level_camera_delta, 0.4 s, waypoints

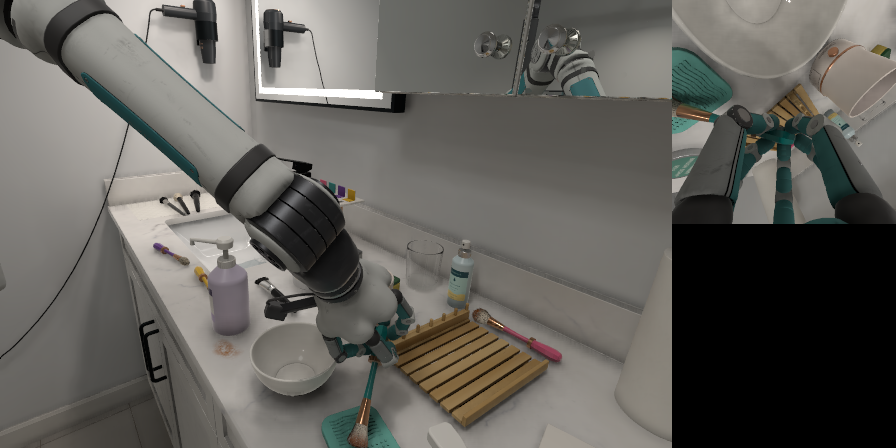R 68 315 426, 40 80 45, 73 -58 37, 23, tips 0 -23 145, 14 -4 146, 12 16 144, -9 13 146, -20 -4 145. Base. Camera 415, 1 34 94, 100 -2 0

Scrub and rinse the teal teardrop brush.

R511504479500500500485t499509495i487508491m496495497r512492492l514492494
